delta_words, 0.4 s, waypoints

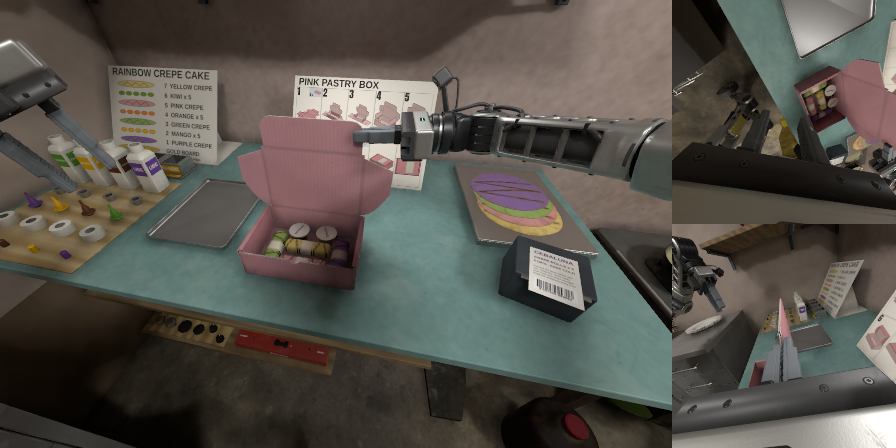R 44 186 456, -98 10 18, 19 5 98, 2. L -311 158 280, 29 95 12, 71 -30 63, 39. Base. Camera 438, 0 66 75, 100 0 0

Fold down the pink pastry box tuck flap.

R left 4 down 2 near 26 tipaway 16 tipright 3 close 2
